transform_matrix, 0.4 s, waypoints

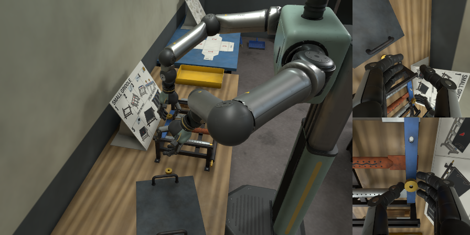R 569 -43 111, 0 -1 -100, 100 9 0, 27, tips 0 -24 145, 23 20 146, 0 21 147, -23 19 147. L 515 251 195, 62 0 -79, 78 -18 61, 36, tips 0 28 145, 23 -25 147, 0 -26 147, -23 -26 147. Base. Camera 286 985 933, 18 -76 -62, -97 -23 -1
right matrix: -0.089 0.996 0.004 0.569 0.996 0.089 -0.012 -0.043 -0.012 0.003 -1.000 0.111; gripper: 0.027; thumb: 0.000 -0.024 0.145; index: 0.023 0.020 0.146; middle: 0.000 0.021 0.147; ring: -0.023 0.019 0.147
left matrix: 0.140 0.775 0.616 0.515 0.984 -0.177 -0.001 0.251 0.108 0.606 -0.788 0.195; gripper: 0.036; thumb: 0.000 0.028 0.145; index: 0.023 -0.025 0.147; middle: 0.000 -0.026 0.147; ring: -0.023 -0.026 0.147
base: 0.000 0.000 0.000

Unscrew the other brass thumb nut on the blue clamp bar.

right matrix: -0.099 0.995 0.002 0.568 0.995 0.099 -0.012 -0.043 -0.013 0.000 -1.000 0.111; gripper: 0.008; thumb: 0.000 0.015 0.122; index: 0.023 -0.001 0.137; middle: 0.000 -0.003 0.137; ring: -0.023 -0.001 0.137
left gripper: 0.037; thumb: 0.000 0.029 0.145; ring: -0.023 -0.025 0.147
